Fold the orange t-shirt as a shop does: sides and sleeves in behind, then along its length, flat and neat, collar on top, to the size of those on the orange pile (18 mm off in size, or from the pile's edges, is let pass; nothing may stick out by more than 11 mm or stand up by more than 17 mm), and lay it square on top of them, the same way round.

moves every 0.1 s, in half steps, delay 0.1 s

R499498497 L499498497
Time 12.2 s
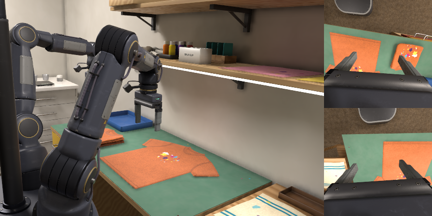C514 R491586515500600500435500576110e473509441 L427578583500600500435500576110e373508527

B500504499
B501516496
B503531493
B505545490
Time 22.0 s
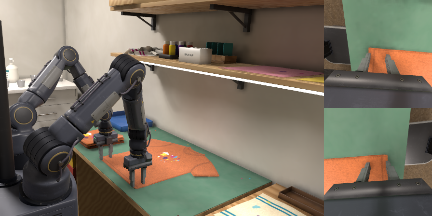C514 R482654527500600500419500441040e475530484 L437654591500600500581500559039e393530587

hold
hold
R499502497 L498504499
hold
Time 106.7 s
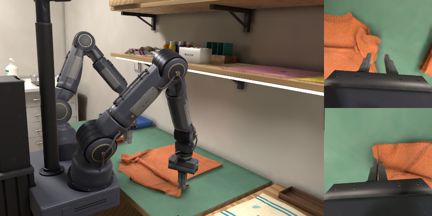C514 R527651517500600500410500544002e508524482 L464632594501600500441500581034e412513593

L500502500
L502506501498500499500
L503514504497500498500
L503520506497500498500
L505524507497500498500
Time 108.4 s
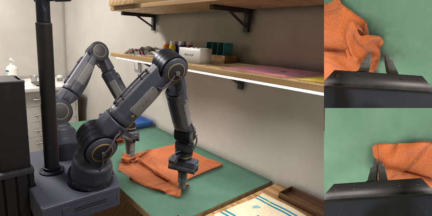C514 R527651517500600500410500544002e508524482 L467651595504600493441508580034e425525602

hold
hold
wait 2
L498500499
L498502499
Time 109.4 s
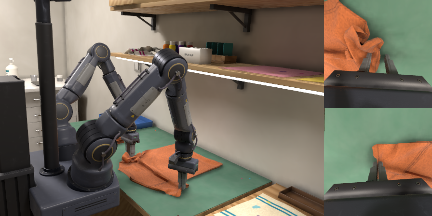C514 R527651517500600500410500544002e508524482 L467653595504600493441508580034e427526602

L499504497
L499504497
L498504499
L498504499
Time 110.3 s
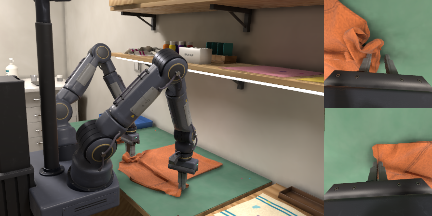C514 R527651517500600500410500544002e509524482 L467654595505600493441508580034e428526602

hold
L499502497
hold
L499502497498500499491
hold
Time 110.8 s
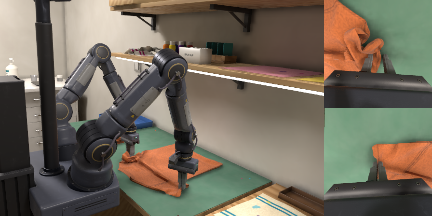C514 R527651517500600500410500544002e508524482 L467654595505600493441509580020e428526602

L498502499500500500497
L498502499500500500491
hold
L495504502502500501508
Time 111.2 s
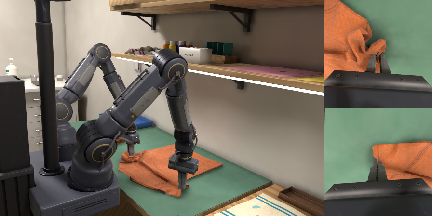C514 R527651517500600500410500544002e508524482 L468654595505600492441509580009e427526602

hold
hold
L498504499500500500500
hold
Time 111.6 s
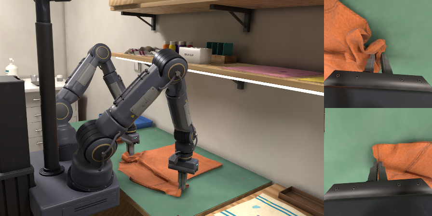C514 R527651517500600500410500544002e508524482 L468654595505600493441509580017e428526602

L498502499500500500493
hold
L498504499500500500493
hold
hold
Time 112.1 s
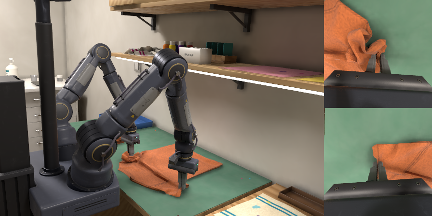C514 R527651517500600500410500544002e508524482 L468654595505600493441509580011e428526602

hold
L495502502500500500495
L495504502500500500495
hold
L496504503
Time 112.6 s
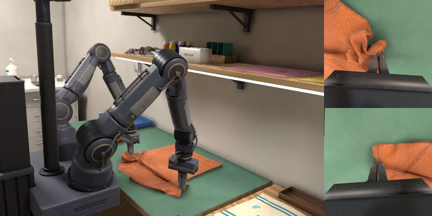C514 R527651517500600500410500544002e509524482 L468654595506600492441510580004e427526603

hold
hold
hold
hold
hold
L495502502
hold
L496504503
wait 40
L497500501
L496500503502500501500
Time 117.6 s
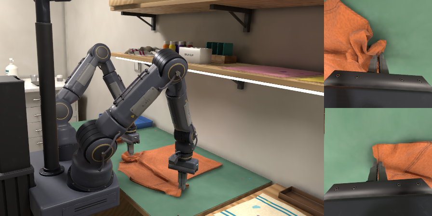C514 R527651517500600500410500544002e508524482 L468653595506600492441510580004e427526602

L495498504503500502500
L495494502
L495492502503498504500
L496490503503500504500
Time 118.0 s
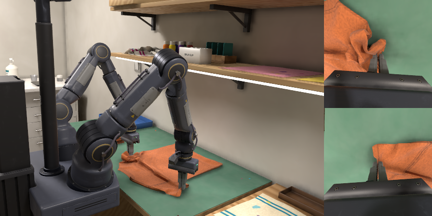C514 R527651517500600500410500544002e508524482 L467653595505600494441508580004e427525602

L497488505503506502500
L495488509504512500500
L490488513504516500500
L487490518503516502500
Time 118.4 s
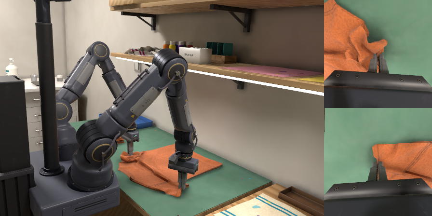C514 R527651517500600500410500544002e508524482 L467650597503600496446505584004e426524600

L487492520503516502500
L487494520503516502500
L487496518502518501500
L487498518502520501500
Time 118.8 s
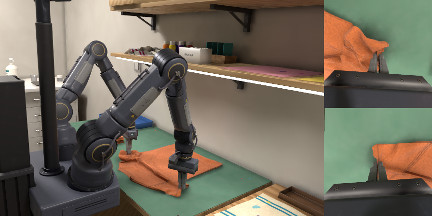C514 R527651517500600500410500544002e508524482 L464649601501600498456502590004e423523602

L487500520502520501500
L487500520502520501500
L488502521502520501500
L488502521502520501500
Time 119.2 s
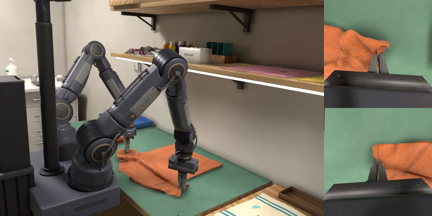C514 R527651517500600500410500544002e508524482 L462649605500600499470501595004e420524604

L487502518502518501500
L488502516502516501500
L491502511502512501500
L493502508502508501500
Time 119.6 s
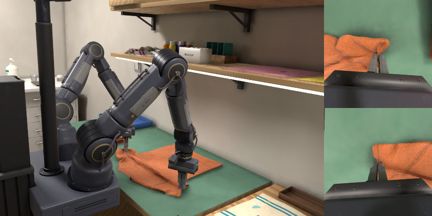C514 R527651517500600500410500544002e508524482 L459650610499600500484500599004e418525607

hold
hold
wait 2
R498500499 L498502499
R498502499 L500504500
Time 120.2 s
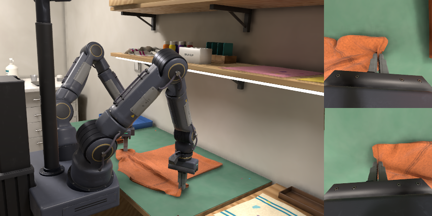C514 R527651517500600500410500544002e508524482 L459650610499600501485499599004e418525607

R501506498 L499506502
R501506498500500500510 L497508501500500500509
R502502497 L496506503
R502500497500500500526 L498500503500500500524
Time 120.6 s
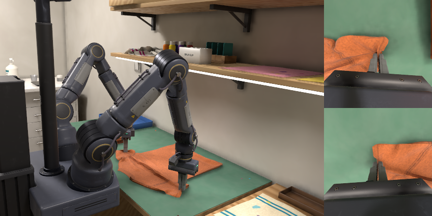C514 R528652517500600500410500544002e509525483 L459652611499600501485499599011e419526607

R504498497 L500496504
R503494499500498500515 L498494503501502498507
R500482500500490500500 L497484501501510498500
R498470499500482500500 L497470498498518499500
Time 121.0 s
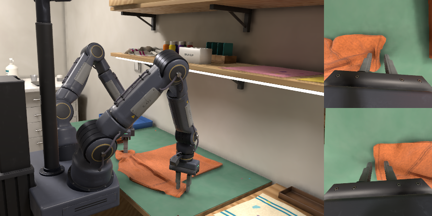C514 R529651517500600500410500543031e509525482 L459651611499600501487499599032e418526608

R496454500500476500500 L498454495498522499500
R494444499500474500500 L498444495499524497500
R491446500500472500500 L498446492500528500500
R488458500500470500503 L496458491500530500503
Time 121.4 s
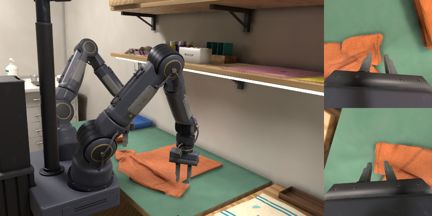C514 R528641517500600500403500526031e505521476 L459641611501600500503500600032e411522606

R486464501500466500500 L498464487500534500500
R479466500500464500500 L495466481500536500500
R474470501500464500500 L493470475500536500500
R469470503500464500500 L493470471500536500500
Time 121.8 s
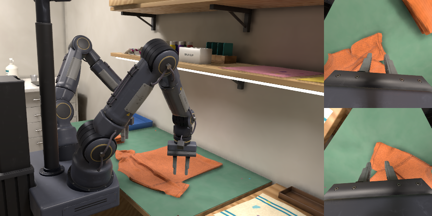C514 R524633517500600500400500498034e499516470 L458633607500600500532500595035e404517603

R463472505500464500500 L492472466500536500500
R459474504500464500500 L490474460500536500500
R453476506500462500500 L488476456500538500500
R449480506500462500500 L490480453500538500500
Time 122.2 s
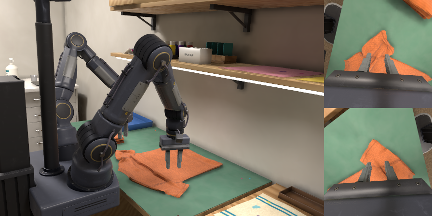C514 R515627519500600500404500471034e494513467 L456627599500600500556500583035e399515599

R446482506500464500500 L489482450500536500500
R448486507499468502500 L489486450500532500500
R453490506501472503500 L489490455500528500500
R457494503502476501500 L490494460500524500500
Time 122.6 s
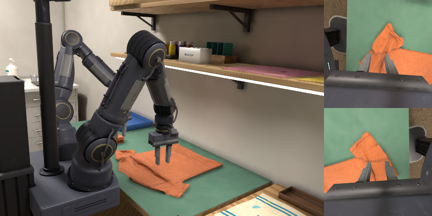C514 R506625520500600500413500450034e491512466 L454625590501600500573499568035e397513596

R469498503500484500500 L493496471500518500500
R480498503500490500500 L495498481498510499500
R490498501500494500500 L496500491497504501500
R496498500
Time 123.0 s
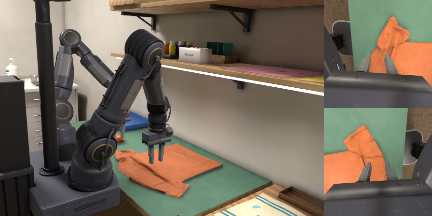C514 R500624521500600500419500441034e490511466 L453624584501600500580500559035e397512595

L498500499500500500500
hold
R498500499
R492502502500498500500 L501500494500502500500
R487506507500494500500 L503504486503506499500
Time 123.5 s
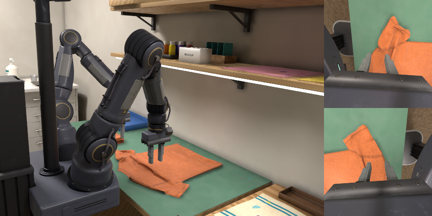C514 R500624521500600500420500440034e489511466 L453624584500600500581500559035e397512595

R480512512501490498500 L507512479503512499500
R473518515502486497500 L508520473501514498500
R468524516501484498500 L511526472501516498500
R471528516501484498500 L508528473502516497500
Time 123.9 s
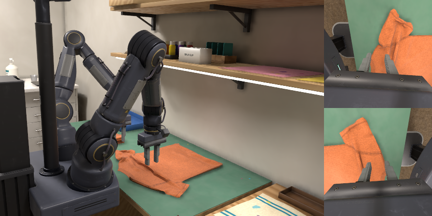C514 R495627524501600500425501434034e491512469 L455628580501600501585499552035e401513596

R474532513501484498500 L507532474502518497500
R478534511503484499500 L506534481503518499500
R481538510504482497500 L507538483503518499500e548520513
R483540509502484497500 L506540485501516498500e546522512
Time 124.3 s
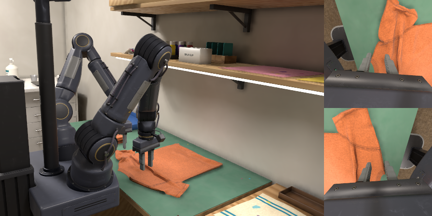C514 R490636527502600502435503424034e496515479 L457636575503600502592497539035e413517598

R487540507501486498500 L501540489501514498500e546522508
R492542502501488498500 L501542494503512499500e545520505
R495546502501490498500 L500546496501510498500e549524502
R495548502500492500500 L500548496501506498500e549526502
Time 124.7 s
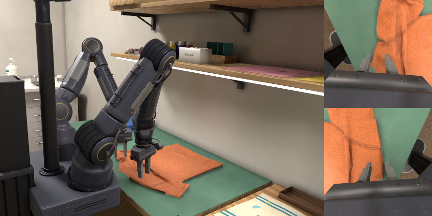C514 R488646528504600503442504418034e500519490 L458646573504600503595496530035e423522600

R497538501 L499536497e540522502
R498526499500498500500 L501524498500502500500e528516500
R498512499 L500512500500502500500
R498504499 L498504499
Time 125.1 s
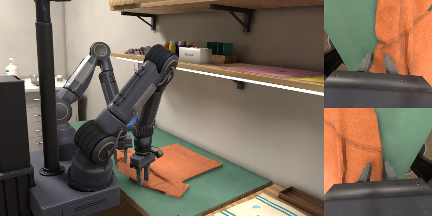C514 R488652528503600502444504417034e502522497 L458652573504600503596496528035e429525600

hold
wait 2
R499500497 L498500499
R499502497 L498502499
R498504499 L498504499
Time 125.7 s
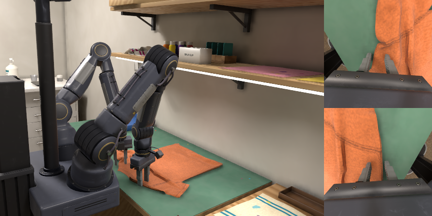C514 R488652528503600502444504417034e502522498 L458652573504600503596496528035e430525599

R498504499 L498504499
R498504499 L500504500
R498504499 L498504499
L498504499
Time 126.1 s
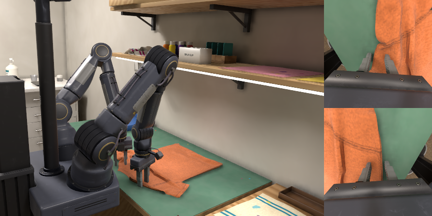C514 R488653528503600502444504417034e502523499 L458653573504600503596496528035e431526599

R498504499 L498504499
R498504499
R500504500 L498504499
hold
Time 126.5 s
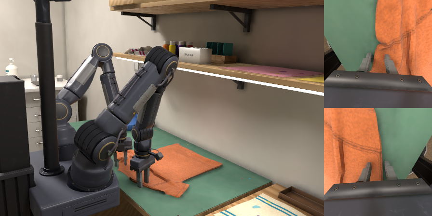C514 R488654528503600502444504417034e502523500 L458654573504600503596495528035e431526599

hold
R498502499500500500490 L498504499500500500489
hold
L498502499
hold
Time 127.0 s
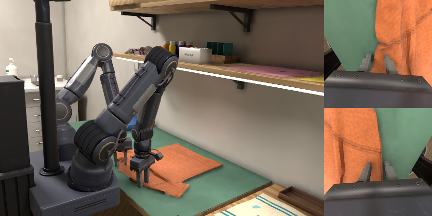C514 R488654528503600503444504417034e502523500 L458654573504600503596495528035e431526599

hold
hold
hold
R499502497500500500497
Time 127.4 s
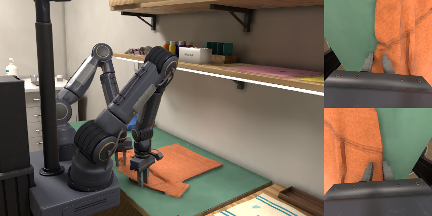C514 R488654528503600503444504417024e502523500 L458654573504600503596495528024e431526599

R499504497500500500496 L497504498
R497504496
R497504496498500499490 L497504498500500500490
L497504498499500502490
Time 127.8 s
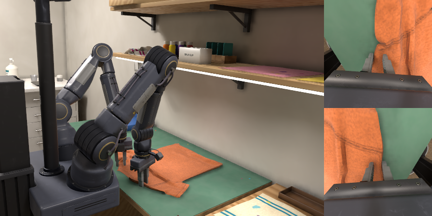C514 R488654529504600504445505417011e501523500 L458654573505600503596494528024e431526599

R497504494 L497502498499500502490
L497504498501500503490
R497502494
hold
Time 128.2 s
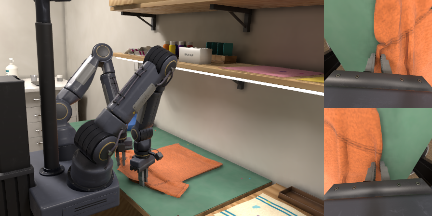C514 R488654529504600504445505417011e501523500 L459654573504600504596495528015e432526599

R497504496
L494504499
R497504496499500502494 L494502499499500502494
R497502496499500502494 L494504499499500502494
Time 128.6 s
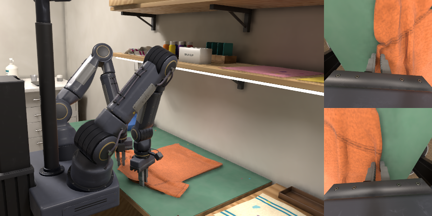C514 R488654529504600503445505417011e501523500 L458654573504600503596495528006e432526599

R497502496499502502494
R497504496498500499495
R499504497498500499500
hold
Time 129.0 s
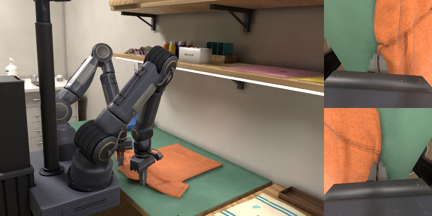C514 R488654529504600503445505417003e501523500 L458654573504600503596495528003e431526599

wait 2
R499502497
L497502498
hold
L497504498
hold
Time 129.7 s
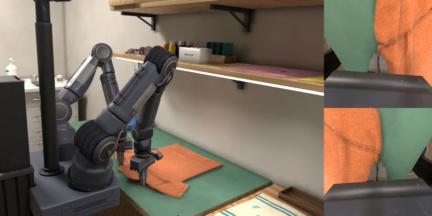C514 R488654529504600503444505417003e502523500 L458654573504600503596495528003e431526599

R499504497
hold
hold
hold
R499502497
hold
hold
hold
R499504497
hold
hold
R499502497
hold
hold
hold
R499504497
hold
hold
hold
R499502497
hold
hold
hold
R499504497
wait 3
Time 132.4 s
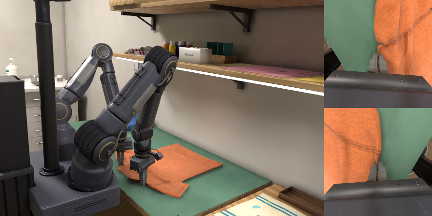C514 R488654528504600503444505417003e502523500 L458654573504600503596495528003e431526599

R499502497
hold
hold
hold
R499504497
hold
hold
hold
R499502497
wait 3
R497500496499500502500 L497500498
R498494495 L497496498499500502500
R498486495496500503500 L495488497498500503500
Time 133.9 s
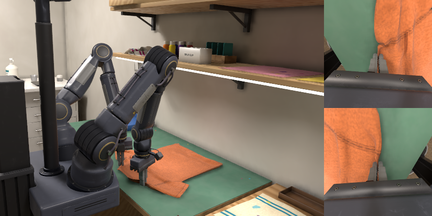C514 R488654528503600503444504417003e502523500 L458654573504600503596495528003e431526599

R496480495495500504500 L493480496497500505500
R496480495495500504500 L491480495494498506500
R494484494497500505500 L490484494494498506500
R491488491496500507500 L488488493493498508500
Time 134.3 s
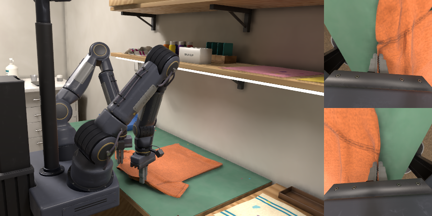C514 R487650527500600500444500417003e503522493 L457650572500600500596500529003e426525602

R490490490493502508500 L486488492495498509500
R488490489492504509500 L483490490495498509500
R486492488492502509500 L480492487493498508500
R485494487492502509500 L480494487492498509500
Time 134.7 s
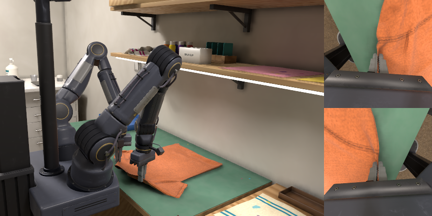C514 R486648526495600496443494418003e505522490 L454648571495600497595506530003e424525603

R484496488492502509500 L481498489492498509500
R486502488494502506500 L481502489496498507500
R486508488497502505500 L481508489497498505500
R486514488498500503500 L482514487497500505500
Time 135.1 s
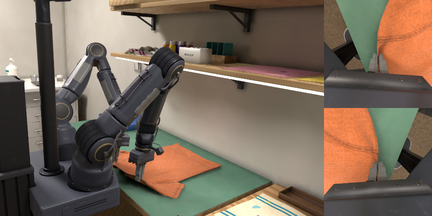C514 R482648523488599491443486419003e507524489 L450648568488599492594514531003e424527605

R488518489496500503500 L484518491498500503500
R491516492 L488516493499500502500
R494512494499500502500 L491512495499500502500
R496506495 L495506497
